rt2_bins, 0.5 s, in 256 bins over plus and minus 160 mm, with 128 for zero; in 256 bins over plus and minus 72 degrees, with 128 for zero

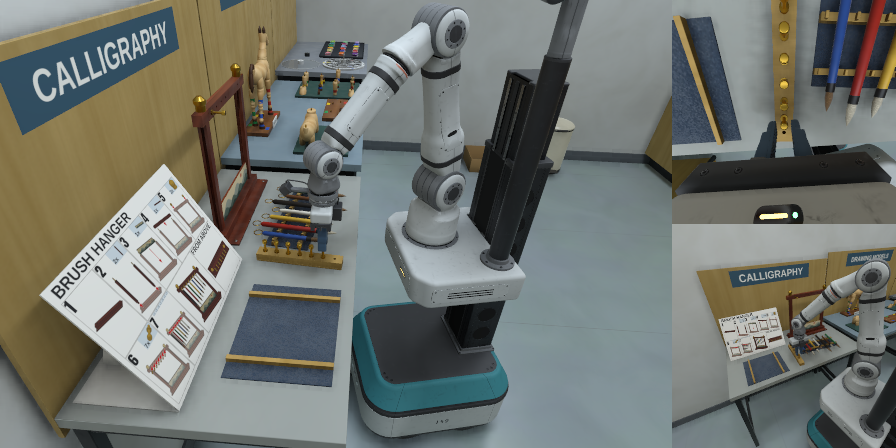R 396 132 68, 0 0 -100, -22 -97 0, 20. Base. Camera 507 957 687, -14 -82 -56, -99 16 2

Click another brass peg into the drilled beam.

0 128 128 121 128 128 128 209 128 128 128
